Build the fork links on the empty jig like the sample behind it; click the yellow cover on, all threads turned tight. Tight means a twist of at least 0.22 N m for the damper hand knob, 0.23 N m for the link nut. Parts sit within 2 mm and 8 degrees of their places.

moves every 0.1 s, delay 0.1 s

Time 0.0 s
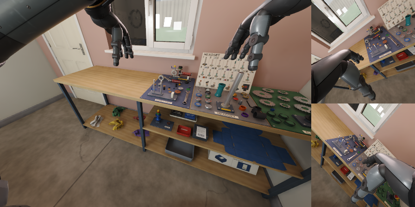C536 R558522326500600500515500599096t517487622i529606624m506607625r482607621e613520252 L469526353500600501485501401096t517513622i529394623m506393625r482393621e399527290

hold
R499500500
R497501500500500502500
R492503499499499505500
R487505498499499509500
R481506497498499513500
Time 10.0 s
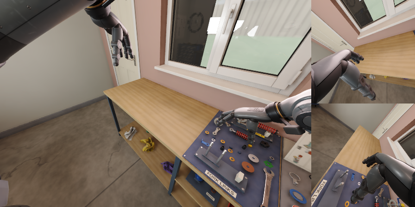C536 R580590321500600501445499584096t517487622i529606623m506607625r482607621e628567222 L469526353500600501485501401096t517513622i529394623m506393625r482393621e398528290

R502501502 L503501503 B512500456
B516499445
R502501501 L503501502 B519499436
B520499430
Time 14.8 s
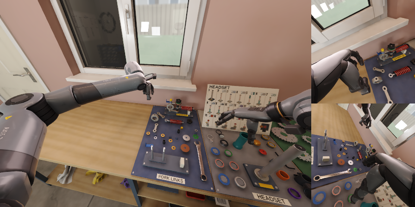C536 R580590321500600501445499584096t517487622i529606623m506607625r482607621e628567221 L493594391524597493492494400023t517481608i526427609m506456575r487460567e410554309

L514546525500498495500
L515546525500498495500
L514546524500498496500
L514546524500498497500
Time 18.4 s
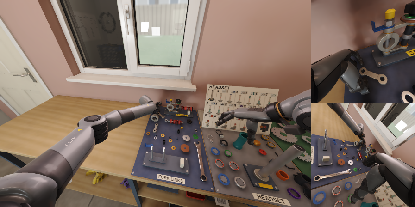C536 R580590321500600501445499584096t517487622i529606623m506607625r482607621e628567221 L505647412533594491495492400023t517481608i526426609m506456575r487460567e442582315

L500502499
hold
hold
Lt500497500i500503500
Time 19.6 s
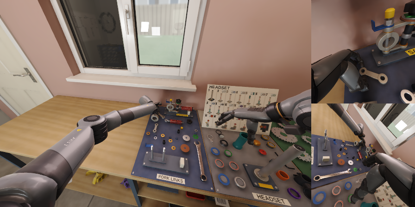C536 R580590321500600501445499584096t517487622i529606623m506607625r482607621e628567221 L505647412533594491495492400012t518474608i525436609m506456575r487460567e442582315

L500501500t500501500i500501500
Lt500493498i499507497m500500499r500500499
Lt501485494i499513492m500500497r500500497
Lt503479491i499518489
Lm500500497r500500497
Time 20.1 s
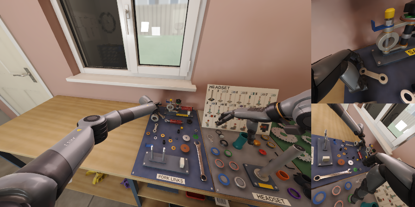C536 R580590321500600501445499584096t517487622i529606623m506607625r482607621e628567221 L505648412533594491495492400009t517472607i525438609m506456573r487460565e442582315

Lt504480491i499520488m500500497r500500497
Lm500500497r500500497
Lm500500497r500500497
L500499500
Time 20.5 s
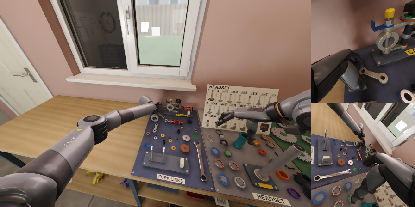C536 R580590321500600501445499584096t517487622i529606623m506607625r482607621e628567221 L505647412533594491495492400008t517472607i525438609m506456570r487460562e442582315

L500490500m500500497r500499497
L500478499t504482492i499519489m500500497
L500465493t503486494i499515491m500500497r500499497
L501458483t503491497i499511494m500500497
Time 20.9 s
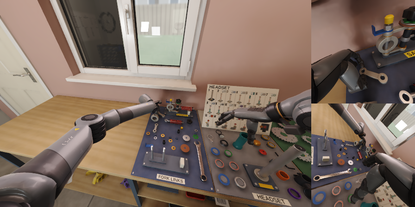C536 R580590320499600501445499584096t517487622i529606623m506607625r482607621e628567221 L505643411533594491495492400008t516471607i525438609m506456566r487459558e439580315

L502458473r500499498
L502463464t503488495i499513492m500499498e464483494
L502470457499503499500t503486494i499515491r500498500e464485491
L503474453499507499500t503484493i499517490e467486490
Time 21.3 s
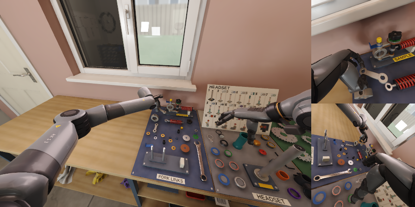C536 R580590321499600501445499584096t517487622i529606623m506607625r482607621e628567221 L505626401533594492495493400009t517472608i525438609m506455563r487458556e425573314

L503480455499517499500t504482491i499518488
L503485461499526499500t504480490i498520486
L503489466498530499500m500500501
L504491469499531499500
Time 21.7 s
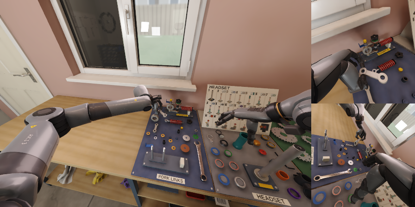C536 R580590321499600501445499584096t517487622i529606623m506607625r482607621e628567221 L506617383531594485473493404009t516471607i525438609m506455563r486457557e413568310

L504492472499532499500
L503493473499532499500
L504494475499531499500
L504495475499531499500
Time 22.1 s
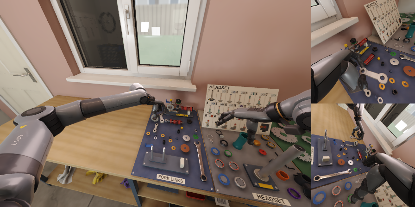C536 R580590321499600501445499584096t517487622i529606623m506607625r482607621e628567221 L507614370522593471434492426009t516471607i525438609m506455564r486457557e410566308

L504495475499532499500
L503496476499531500500e513500507
L504496475499531500500
L504496475499531500500
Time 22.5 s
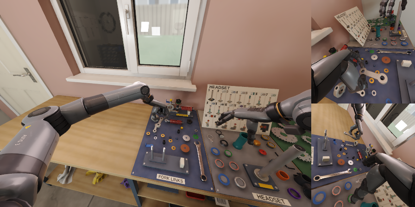C536 R580590321500600501445499584096t517487622i529606623m506607625r482607621e628567221 L508612359507593464408492462009t516471607i525438609m506455564r486457557e414567310

L504497475498531500500
L504497475498531500500
L504497474499531500500
L503497473499531500500
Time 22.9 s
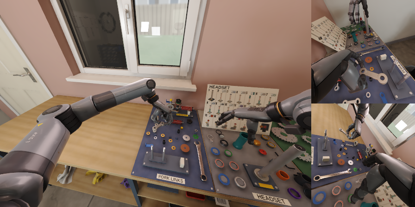C536 R580590321500600501445499584096t517487622i529606623m506607625r482607621e628567221 L509610348490592463401492508009t516471607i525438609m506455564r486457557e422569314

L503498471499530500500e519498506
L503498470499530500500
L503498468500530500500
L503500466500530501500
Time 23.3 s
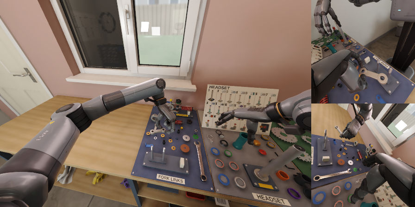C536 R580591321500600501445499584096t517487622i529606623m506607625r482607621e628567221 L510610334473592472417493556009t516471607i525438609m506455564r486457557e431569316

L503500464500527501500t506480491
L503501464499524501500
L502503470499515500500e505500501
L501504479499507500500
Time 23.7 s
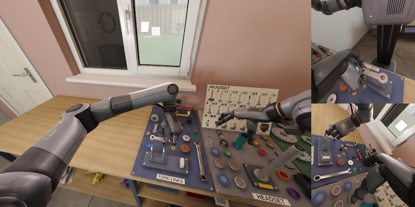C536 R580591321500600501445499584096t517487622i529606623m506607625r482607621e628567221 L511610321464592484442492581009t517471608i525438609m506455564r486457557e435570317

L500503489500502500500
hold
Lt505484493i499517489m500500499r500500499
Lt504488496i499514492m500500498
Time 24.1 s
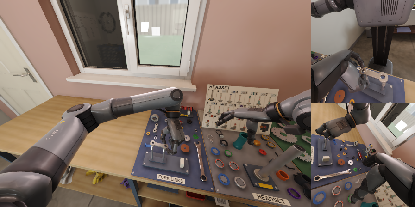C536 R580590321500600501445499584096t517487622i529606623m506607625r482607621e628567221 L511611316463592486447492585009t517471608i525438609m506455564r486457557e436570317

Lt503492497i499511494m500500499
L499501501500500497500
L498503501500500493500
L497504502501499492500
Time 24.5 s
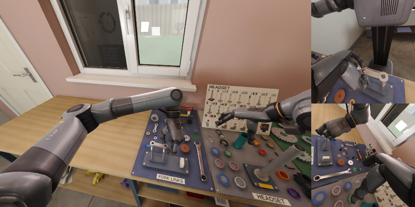C536 R580590321499600501445499584096t517487622i529606623m506607625r482607621e628567221 L511611316465592486447493585009t518472608i525438609m506455562r486457556e435571317

L498503502501499492500
L498503501501500492500
L498504501500500493500
L499502501500500495500
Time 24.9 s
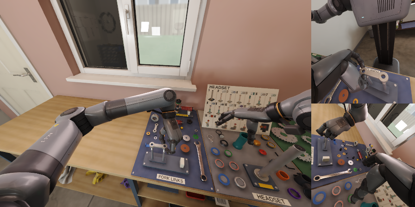C536 R580590321500600501445499584096t517487622i529606623m506607625r482607621e628567221 L510613317476596487446498584009t518472608i525438609m506455562r486457556e430573315

hold
hold
hold
L500500499500501501500
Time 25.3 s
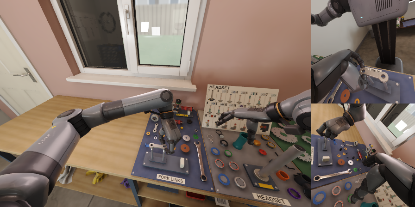C536 R580590321500600501445499584096t517487622i529606623m506607625r482607621e628567221 L510614317481597487446501584009t518472608i525438609m506455562r486457556e428574315

L500501499501502501500
L501501499501503501500
L501502500
L500502500
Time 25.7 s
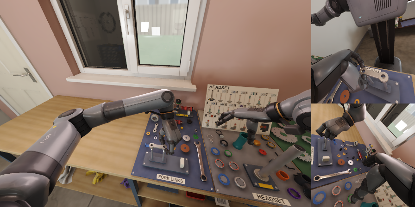C536 R580590321500600501445499584096t517487622i529606623m506607625r482607621e628567221 L511614317479597488449499586009t518472608i525438609m506455562r486457556e429574315

L499502500
L499502500
L500502500
L501502500
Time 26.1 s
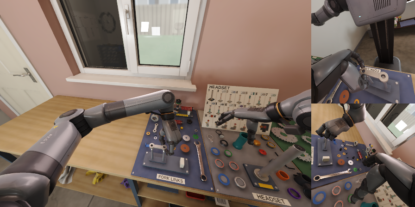C536 R580590321500600501445499584096t517487622i529606623m506607625r482607621e628567221 L510615317479597488449499586009t518472608i525438609m506455562r486457556e429575315

L500502500
L500502500
L500502500
L500503499
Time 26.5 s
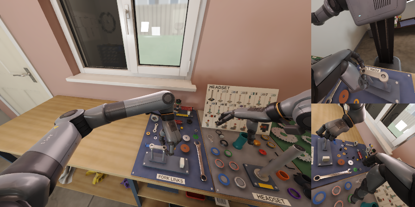C536 R580590321500600501445499584096t517487622i529606623m506607625r482607621e628567221 L510616317479597488449499586009t519472608i525438609m506455562r486457556e429575315

L500504499
L500505500500500501500
L500505500
L500505500
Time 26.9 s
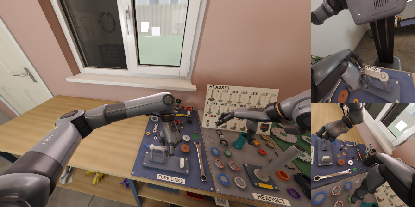C536 R580590321500600501445499584096t517487622i529606623m506607625r482607621e628567221 L510618317478597488449499586010t519472608i525438609m506455562r486457556e429576315

L500506499
L500506499
L500505500
L500505500
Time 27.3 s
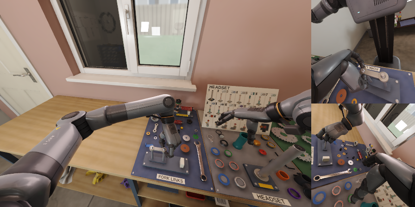C536 R580590321500600501445499584096t517487622i529606623m506607625r482607621e628567221 L510620317478597488449499586010t518472608i525438609m506455562r486457556e429577314

L500505500
L500505500
L500505500t500491497m500500501r500500501
L500506500
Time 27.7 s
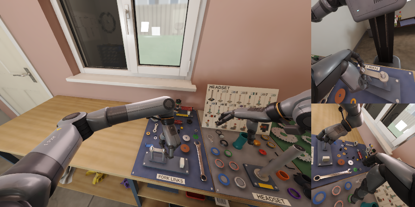C536 R580590321500600501445499584096t517487622i529606623m506607625r482607621e628567221 L510623317478597488449499586010t518472608i525438609m506455562r486457556e429578314

L500506499
L500505499t501490496i499511493
L500505500500500501500t502488495i499513492
L500506500t502485494i499515491
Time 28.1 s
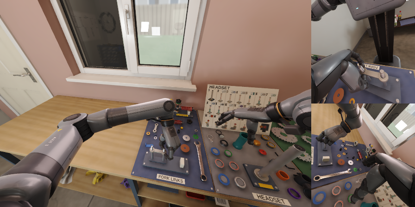C536 R580590321500600501445499584096t517487622i529606623m506607625r482607621e628567221 L510625317478597488449499586009t518472608i525438609m506455563r486457557e429579314

L500506500t502483493i499516489
L500506500t502485494i499515491
L500505500t502483493i499516489
L500505500t503481492i499518488
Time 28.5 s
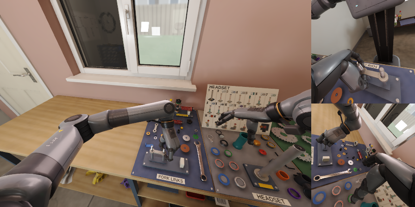C536 R580590321500600501445499584096t517487622i529606623m506607625r482607621e628567221 L510628317477597488449498586009t518472608i525438609m506455563r486457557e430580314

L500506500t503479491i499520487
L500506500
L500505500
L500505500
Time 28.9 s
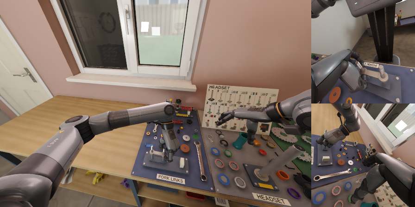C536 R580590321500600501445499584096t517487622i529606623m506607625r482607621e628567221 L510630317477597488448498586009t518472608i525438609m506455563r486457557e430581314

L500506499
L500506499499500501500
L500506500
L500506500
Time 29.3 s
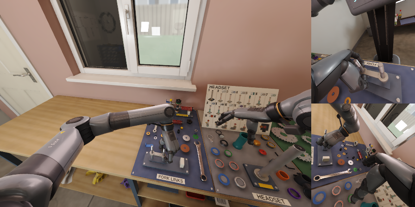C536 R580590321500600501445499584096t517487622i529606623m506607625r482607621e628567221 L510632317477596488448498586009t518472608i525438609m506455563r486457557e430582313

L500506499
L500500500
hold
hold
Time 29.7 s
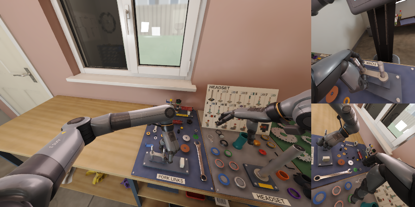C536 R580590321500600501445499584096t517487622i529606623m506607625r482607621e628567221 L510633317476596487448499586009t518472608i525438609m506455563r486457557e431582313

hold
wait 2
L500499499
L500498499501501499500
L501497499
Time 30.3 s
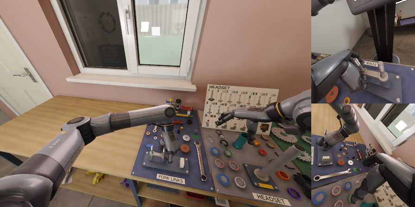C536 R580590321500600501445499584096t517487622i529606623m506607625r482607621e628567221 L510633317476596487448498586009t518472608i525439609m506455563r486457557e431582313

L501500499
L501503500
L501505500
L501506499
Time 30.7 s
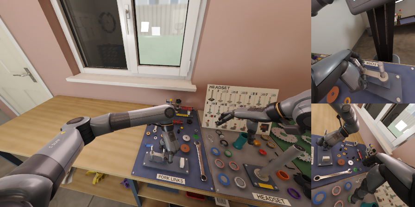C536 R580590321500600501445499584096t517487622i529606623m506607625r482607621e628567221 L511633317477597488449498586009t518472608i525439609m506455563r486457557e431582313

L500500500
hold
hold
hold
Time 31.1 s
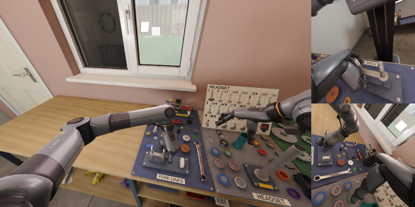C536 R580590321500600501445499584096t517487622i529606623m506607625r482607621e628567221 L510633317477597488449498586009t518472608i525439609m506455563r486457557e430583313

hold
hold
L501499499
L501498499499500500500
L502498500
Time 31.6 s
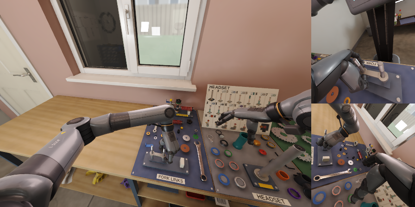C536 R580590321500600501445499584096t517487622i529606623m506607625r482607621e628567221 L510633317477597488449498586009t518472608i525439609m506455563r486457557e431582313

L502501500
L501503500
L501499500
hold
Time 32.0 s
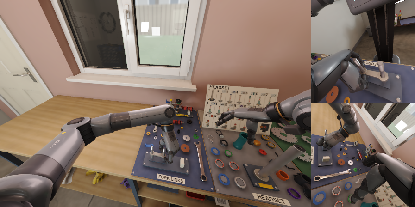C536 R580590321500600501445499584096t517487622i529606623m506607625r482607621e628567221 L511633317477597488449499586009t518472608i525439609m506455563r486457557e431583313

hold
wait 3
L501499500
L502498500
L502498500501500501500
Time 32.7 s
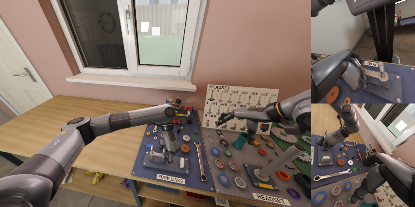C536 R580590321500600501445499584096t517487622i529606623m506607625r482607621e628567221 L511632317477597487449499586009t518472608i525439609m506455563r486457557e431582313

L502501500
L502504500
L502505500
L502505500
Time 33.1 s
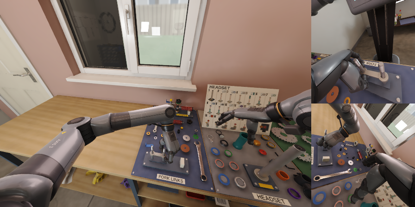C536 R580590321500600501445499584096t517487622i529606623m506607625r482607621e628567221 L511633317476596488449498586009t518472608i525439609m506455563r486457557e431583313

L501500500
hold
hold
hold
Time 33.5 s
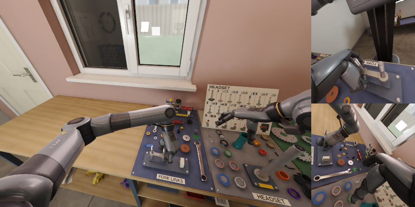C536 R580590321500600501445499584096t517487622i529606623m506607625r482607621e628567221 L510633317476596488449498586009t518472608i525439609m506455563r486457557e431583313

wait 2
L502500500
L503498500499501500500
L503497500
L503500500
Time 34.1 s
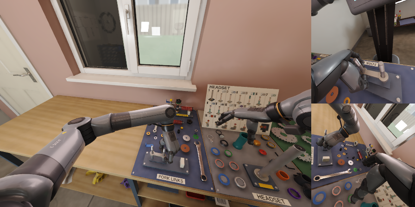C536 R580590321500600501445499584096t517487622i529606623m506607625r482607621e628567221 L511633317476596488449498586009t518472608i525439609m506455563r486457557e432583313

L502504500
L502506500
L501500500
hold
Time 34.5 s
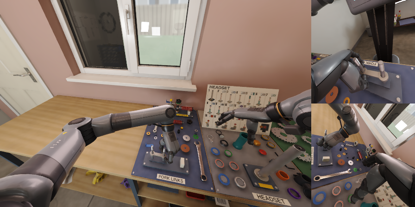C536 R580590321500600501445499584096t517487622i529606623m506607625r482607621e629567221 L511633317476596488449498586009t518472608i525439609m506455563r486457557e432583313

L502500500
hold
hold
hold
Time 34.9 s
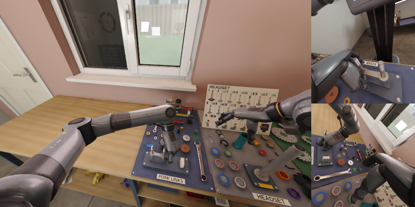C536 R580590321500600501445499584096t517487622i529606623m506607625r482607621e628567221 L511633317476596488449498586009t518472608i525439609m506455563r486457557e432583313

hold
Lt501483493i499516490
L502500500499500502500t501486494i499514492
L502500500499500505500t500488495i499512493
L502500500498500507500t500490496i499511494
L502500500498500508500i499510495
L502500500498500507500t500491497i499509495
